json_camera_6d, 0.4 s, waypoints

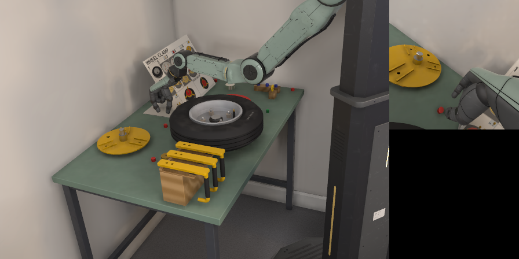R -139 -89 1922, 9 88 46, -88 -14 45, 16, tips 19 32 149, 20 80 151, 8 53 89, -13 49 79. Base. Camera 1647, -8 -88 -47
{"arm": {"position": [-0.139, -0.089, 1.922], "rotation": [-0.461, 0.452, -0.764, -0.882, -0.143, 0.448], "gripper": 0.016, "thumb": [0.019, 0.032, 0.149], "index": [0.020, 0.080, 0.151], "middle": [0.008, 0.053, 0.089], "ring": [-0.013, 0.049, 0.079]}, "base": [0.000, 0.000, 0.000]}

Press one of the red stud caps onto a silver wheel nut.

{"arm": {"position": [-0.139, -0.056, 1.940], "rotation": [-0.466, 0.456, -0.758, -0.881, -0.160, 0.445], "gripper": 0.016, "thumb": [0.020, 0.032, 0.149], "index": [0.020, 0.080, 0.151], "middle": [0.008, 0.053, 0.090], "ring": [-0.013, 0.049, 0.080]}, "base": [0.000, 0.000, 0.000]}
